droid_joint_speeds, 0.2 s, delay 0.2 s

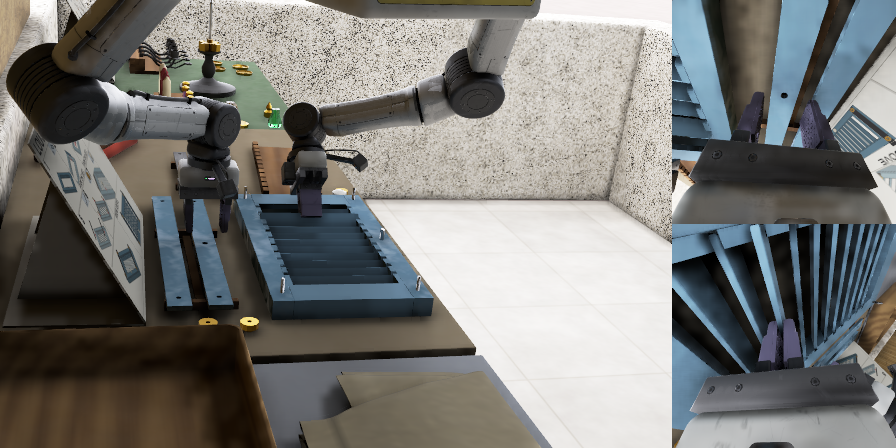R joints 27 17 -67 74 71 -88 -26, 312 -51 841, -61 21 -76, -73 24 64, 5. L joints 17 40 -70 110 30 -78 48, 281 171 860, 0 0 -100, 31 95 0, 47. Torso joints 557. Base. Camera -997 763 1412, 78 -52 -36, -52 -85 9

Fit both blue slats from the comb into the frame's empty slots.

[-0.03, -0.02, -0.01, -0.05, -0.03, 0.04, -0.03, 1.00, 0.00, 0.00, 0.00, 0.00, 0.00, 0.00, 0.00, 0.50, 0.000, 0.000, 0.000, 0.00]
